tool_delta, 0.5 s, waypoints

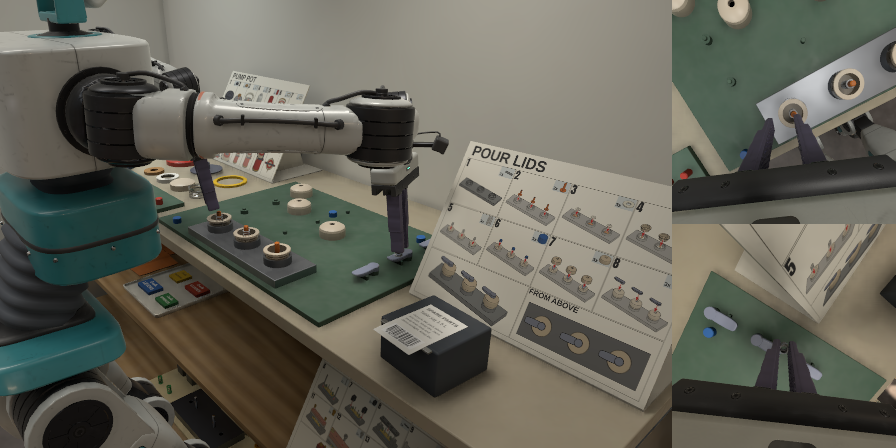R 120 459 997, 8 100 -3, -44 1 -90, 14. L -279 437 1179, 15 99 5, 35 0 -93, 34. Base. Camera 528, 0 39 92, 100 1 0

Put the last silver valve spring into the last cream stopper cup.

R350573447503499457497 L427400521501483500500 B500500500
